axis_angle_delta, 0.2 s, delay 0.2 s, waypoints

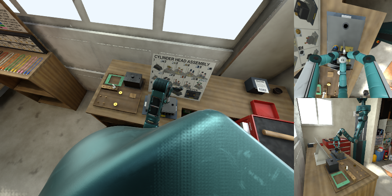R 286 -343 1006, 0 0 -100, -32 95 0, 26, tips 0 -22 152, 19 11 153, -18 10 152. Base. Head -39 61. Camera 80 -43 1650, 37 -30 -88, -63 -77 0

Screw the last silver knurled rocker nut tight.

position: 0.1 0.1 0.0; rotation: -0.62 0.06 -0.78 0.2; gripper: 2.0; thumb: 0.0 0.4 0.1; index: -0.5 -0.3 0.0; middle: 0.3 -0.2 0.1
base: 0.0 0.0 0.1
